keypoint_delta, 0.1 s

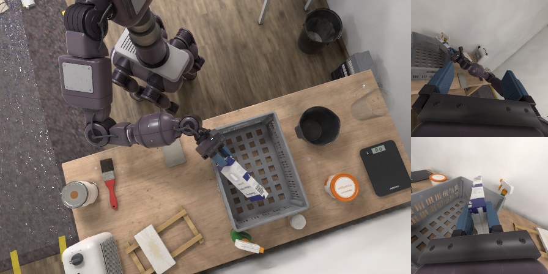R 77 955 66, 70 11 -70, -62 -39 -68, 27. L 64 659 526, -21 7 -98, -90 -41 16, 94. Camera 2096, 1 99 15, 100 -1 0

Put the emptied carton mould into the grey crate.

R545495476509505517517520516 L500500500
